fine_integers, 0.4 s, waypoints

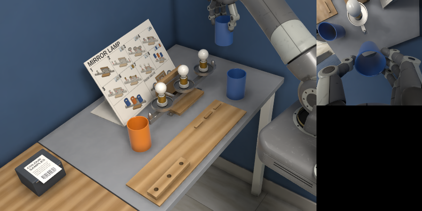R 680 -324 250, 4 -1 -100, 96 -27 4, 74, tips 0 -47 176, 30 40 178, 0 50 178, -30 40 178. Base. Camera -240 796 948, 62 -48 -62, -66 -74 -9
67974,-32351,25021,24823,18744,387,7377,0,-4711,17575,3034,4044,17765,0,4996,17834,-3034,4012,17774,0,0,0

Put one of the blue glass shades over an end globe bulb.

67247,-24792,30368,24869,18762,294,5931,0,-3262,17379,3034,3669,17757,0,3355,17645,-3034,3451,17693,-10,1,-2
